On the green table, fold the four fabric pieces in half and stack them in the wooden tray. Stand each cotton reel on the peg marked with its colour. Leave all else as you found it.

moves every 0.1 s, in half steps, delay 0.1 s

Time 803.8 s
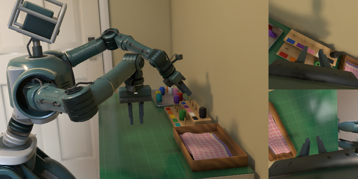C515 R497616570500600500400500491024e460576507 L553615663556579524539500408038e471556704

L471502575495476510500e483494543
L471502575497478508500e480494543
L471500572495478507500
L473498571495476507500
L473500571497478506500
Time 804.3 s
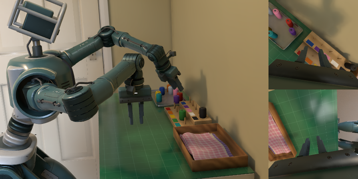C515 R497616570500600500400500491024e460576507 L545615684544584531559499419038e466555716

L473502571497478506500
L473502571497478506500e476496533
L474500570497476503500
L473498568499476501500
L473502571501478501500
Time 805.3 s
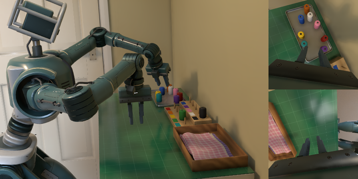C515 R497616570500600500400500491024e460576507 L531623724523587544589500454038e453559736

L481538550500486500500e488524522
L487528533
L491520519500498500500
L497512508
L500504503
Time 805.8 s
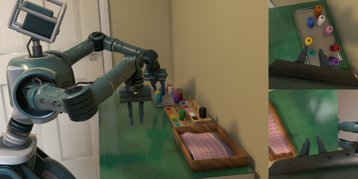C515 R497616570500600500400500491024e460576507 L528629733520587545592499460038e451563740

hold
hold
L500504500
L499510501
L499516501
L500516500
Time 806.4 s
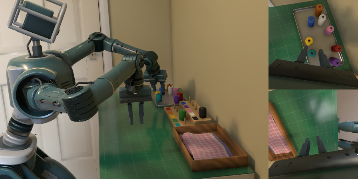C515 R497616570500600500400500491024e460576507 L528632733520587545592499460038e451564740

L500518500
L500520500
L500522500e503518503
L500522500e504526504
L499526501
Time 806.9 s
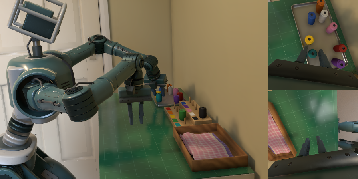C515 R497616570500600500400500491024e460576507 L528637733520587545592500460038e452569741

L500524500
L500516500
hold
hold
hold
L500500500501500501462
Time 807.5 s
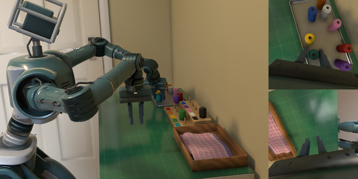C515 R497616570500600500400500491024e460576507 L528641733520587545592499460038e452570741

hold
L501500499500500500500
hold
hold
hold
L500486500
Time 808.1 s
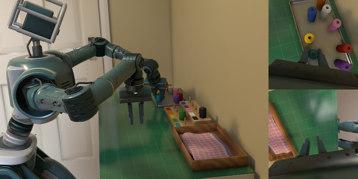C515 R497616570500600500400500491024e460576507 L528641733520587546592500460028e453570741

L500472500
L500464500
L500464500
L500464497
L502460496500502500500
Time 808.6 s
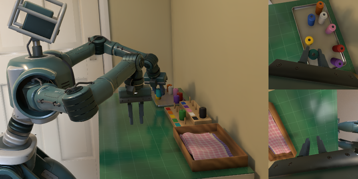C515 R497616570500600500400500491024e460576507 L528632733520587546592500460028e451567741

L503462492500504500500
L503470486500506500500
L507478475500508500500
L510486461500512500500e512488486
L515492443500518500500e515484481
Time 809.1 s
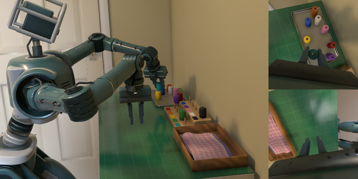C515 R497616570500600500400500491024e460576507 L529624727523587544588500453028e452564740

L520492427500522500500
L522492417500524500500
L524496410500526500500
L524498410500526500500
L522498412500524500500e530492462
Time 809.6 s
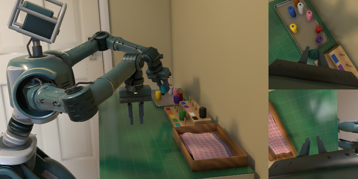C515 R497616570500600500400500491024e460576507 L535623704533586538575500434028e460562731

L520498419497524500500e527492462
L522500420499524499500
L522500417500526500500
L522500415500528500500
L522500412500528500500
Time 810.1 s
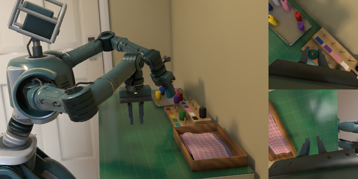C515 R497616570500600500400500491024e460576507 L540623681541587529557500418028e467562719

L522500412499528499500e526500452
L521500410499530499500e523500451
L522500412500530500500e522504450
L521502413500528500500
L519502417499526499500
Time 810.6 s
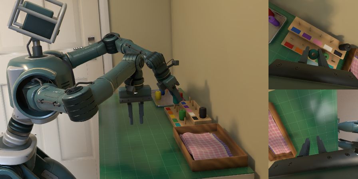C515 R498616570500600500400500491024e460576507 L546623656547587516533500405028e474563705

L519502426499524499500
L518500431500522500500
L514502438500518500500
L512502448499514499500
L510502461499510499500e506502471
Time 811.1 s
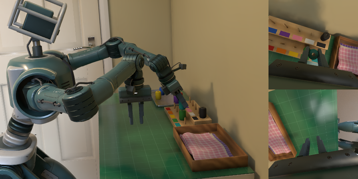C515 R497616570500600500400500491024e460576507 L549623639549587508515500401028e477566695

L507504469500506500500
L505508479
L502514487500502500500
L502518493
L502520493
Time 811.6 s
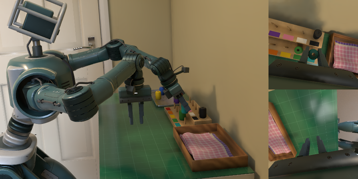C515 R497616570500600500400500491024e460576507 L551626632550587505511500401028e478568689

L502514496
L500504500
hold
hold
L499502501
L500506503
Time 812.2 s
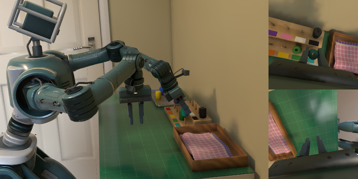C515 R497616570500600500400500491024e460576507 L551628632550587505511500401028e478569688

L500508503
L500508500
L499508499
L500510500
L500510500
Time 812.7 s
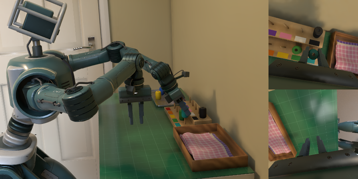C515 R497616570500600500400500491024e460576507 L551630632550587505511500401028e478570688

L500510500
hold
hold
hold
L500506500
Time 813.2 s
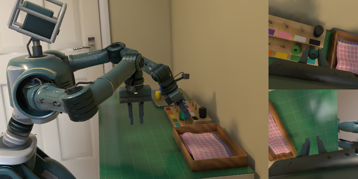C515 R497616570500600500400500491024e460576507 L551632632550587505511500401028e479571688

L500512500
L500516500
L500518500
L500516500
L500514500
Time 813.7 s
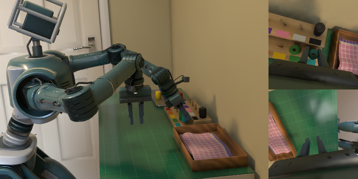C515 R497616570500600500400500491024e460576507 L551636632550587505511500401028e479573688

hold
L500502500
hold
hold
L500500500500500500511
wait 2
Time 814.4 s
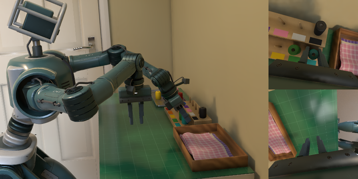C515 R497616570500600500400500491024e460576507 L551637632550587505511500401035e479574688

hold
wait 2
L500496500
L500490500
L500482500
L500476500
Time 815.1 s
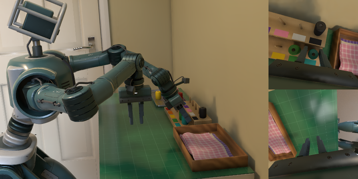C515 R497616570500600500400500491024e460576507 L551635632550587505511500401039e479573688

L500472500
L500470500e496478498
L500466500
L500464500
L501472501
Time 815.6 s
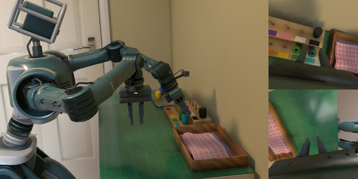C515 R497616570500600500400500491024e460576507 L551627632550587505511500401039e478568688

hold
L500498500
hold
hold
L491498538500498500500
L483496576500496500500
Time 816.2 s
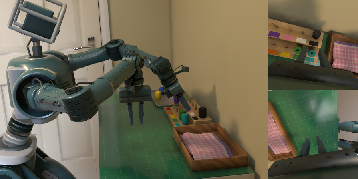C515 R497616570500600500400500491024e460576507 L550624633550587505511500401039e477567692

L482496590500496500500
L481498586500496500500e477486575
L481498586500496500500e473484571
L482498587500496500500
L482500584500496503500
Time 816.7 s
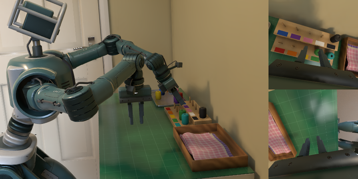C515 R497616570500600500400500491024e460576507 L546623657550586507515500401039e471564713

L482498584501496501500
L481498583500496500500
L482500581500496500500e461500558
L484500583e459500553
L482500581501496501500e458500549
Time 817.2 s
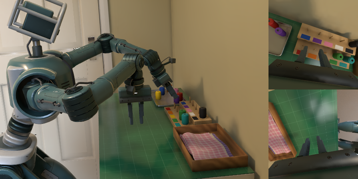C515 R497616570500600500400500491024e460576507 L541623681550586509518500402039e461564730

L481500583
L481502580500496500500
L484502580500496500500
L484500580500496500500
L484500583500496500500
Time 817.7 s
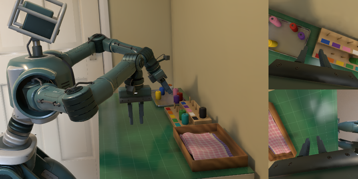C515 R497616570500600500400500491024e460576507 L537623703549586511522500402039e448567743

L481502586500494500500e456508532
L481504588e452504531
L481504591501496501500e453512529
L481506586500494500500e458516525
L482508579
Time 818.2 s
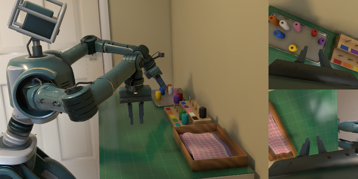C515 R497616570500600500400500491024e460576507 L532624728548587513526500403039e436570752

L486508565500498500500
L489510551501498501500
L493514534
L495516521
L497510511
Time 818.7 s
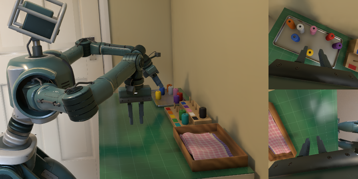C515 R497616570500600500400500491024e460576507 L529627742548587514528500404039e430573755

hold
hold
L501510499
L501520499
L500524500
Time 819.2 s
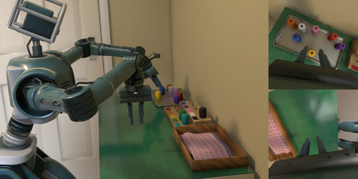C515 R497616570500600500400500491024e460576507 L529629743548587514528500404039e430574755

L500522500
L500522500
L500524500
L500524500
L500524500
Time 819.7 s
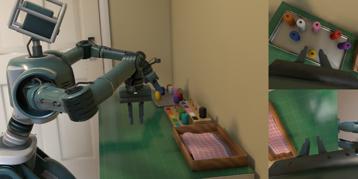C515 R497616570500600500400500491024e460576507 L529636743548587514528500404039e431576755

L500524500
L500522500
L500514500
hold
hold
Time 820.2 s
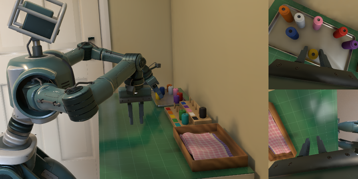C515 R497616570500600500400500491024e460576507 L529641743548587514528500404039e432577755

L500498500500500500461
hold
hold
hold
hold
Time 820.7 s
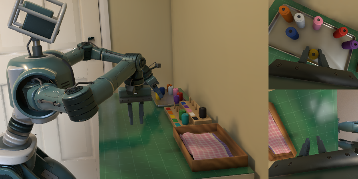C515 R497616570500600500400500491024e460576507 L529641743548587514528500404028e432577755

hold
L500486500
L500472500e497488500
L500466500e499482499
L500466500
L500464497
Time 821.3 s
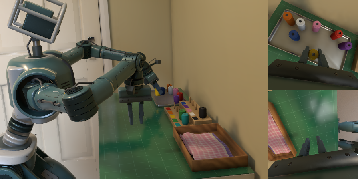C515 R497616570500600500400500491024e460576507 L529634743548587514528500404028e431574755

L502460496
L503462492
L503470489
L505480482
L507488472500502500500
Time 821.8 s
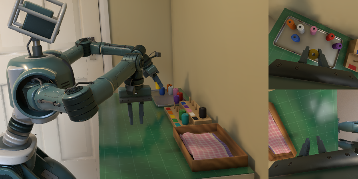C515 R497616570500600500400500491024e460576507 L530625740548587514528500404028e432572754

L510492461500504500500
L512494451
L515496443500502500500
L516496434500504500500
L517496430500506500500e532482479
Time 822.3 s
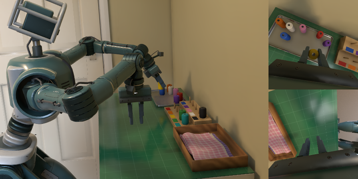C515 R497616570500600500400500491024e460576507 L533623726548587513525500403028e438570751

L519496426499506499500
L520496424
L519498423500504500500
L519498426500506500500
L517498430
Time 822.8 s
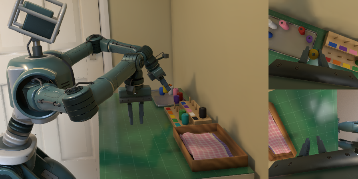C515 R498616570500600500400500491024e460576507 L538623704549586510520500402028e450567742

L517500430500504500500e540484461
L519502426500506500500
L519500420500506500500
L519500417500506500500
L520500419500506500500
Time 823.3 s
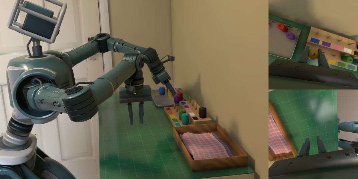C515 R497616570500600500400500491024e460576507 L543623683549587508516500401028e461564730

L520502419499506499500
L519502426499504499500e533496448
L515504437500504500500
L512502448500504500500
L509506462
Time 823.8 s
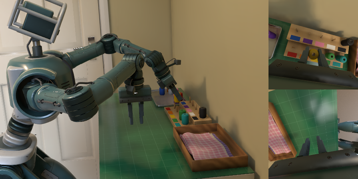C515 R497616570500600500400500491024e460576507 L547624664550587506511500401028e470564716

L507508475
L503512486
L503518492
L500520494
L500514497
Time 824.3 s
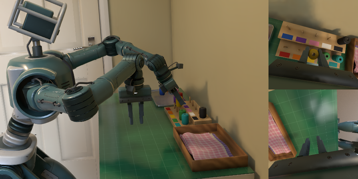C515 R498616570500600500400500491024e460576507 L548627660550587505511500401028e472567713

hold
L500500500
hold
L500500500
L501502501
L501506501
L501508501
L500508500
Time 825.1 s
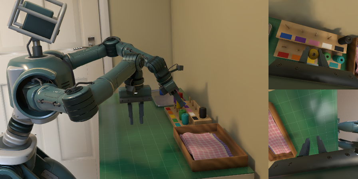C515 R497616570500600500400500491024e460576507 L548629660550587505511500401028e472567713

L500508500
L500510500
L500510500
L500508500
hold
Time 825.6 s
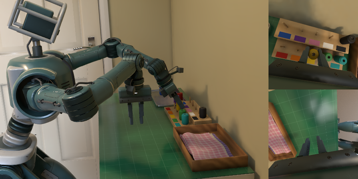C515 R497616570500600500400500491024e460576507 L548631660550587505511500401028e472569713

L500502500
hold
hold
L500506500
L500512500
L500516500
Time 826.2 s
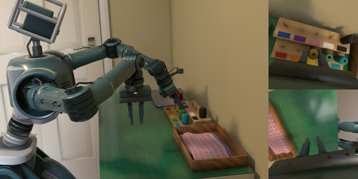C515 R497616570500600500400500491024e460576507 L548632660550587505511500401028e473569713

L500518500
L500516500
L500514500
hold
hold
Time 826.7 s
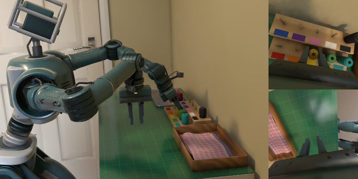C515 R497616570500600500400500491024e460576507 L548637660550587505511500401028e473572712

hold
L500500500500500500511
hold
hold
hold
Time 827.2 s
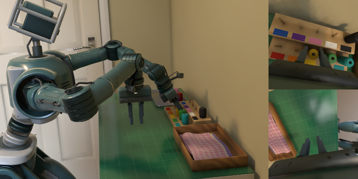C515 R497616570500600500400500491024e460576507 L548637660550586505511500401039e473572712

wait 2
L500496500e499490499
L500490500
L500482500
L500476500
L500472500
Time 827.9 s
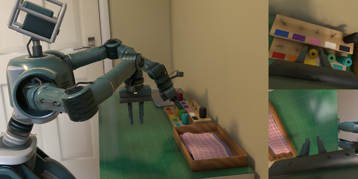C515 R497616570500600500400500491024e460576507 L548634660550586505511500401039e473569712

L500470500
L500466500
L500464500
L500472500
hold
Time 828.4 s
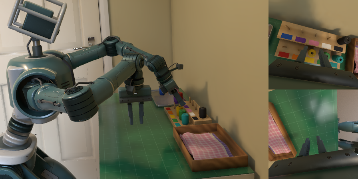C515 R497616570500600500400500491024e460576507 L548625660550587505511500401039e472565713

hold
hold
L501498537
L503496574
L502494585e471496551
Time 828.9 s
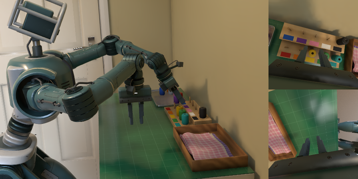C515 R498616570500600500400500491024e460576507 L548624665550586506511500401039e469566718

L501496578
L500496574
L503498574
L503500571
L501500567
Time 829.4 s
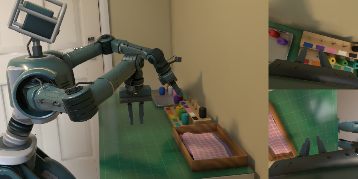C515 R497616570500600500400500491024e460576507 L549623686550586505511500401039e462567730

L500500562
L502500558e479498522
L503500557e482500519
L501500554
L499504552
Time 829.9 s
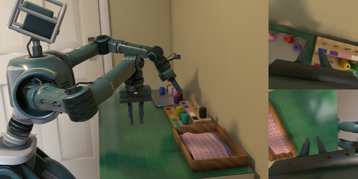C515 R497616570500600500400500491024e460576507 L550623703550586505511500401039e456568737

L501508548
L502512541
L503514538
L502516528
L499516520
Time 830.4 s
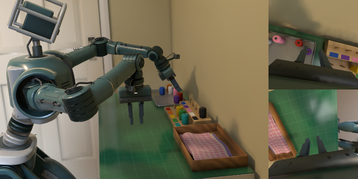C515 R497616570500600500400500491024e460576507 L551625714550586505511500401039e454571740

L500512511
L500504503
hold
hold
L500508500
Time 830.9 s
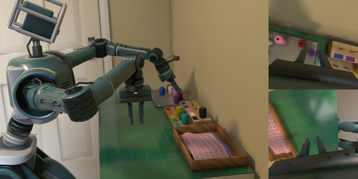C515 R497616570500600500400500491024e460576507 L551628717550586505511500401039e453572741

L501518499
L501524499
L499524499
L499522499e501500499
L500522500
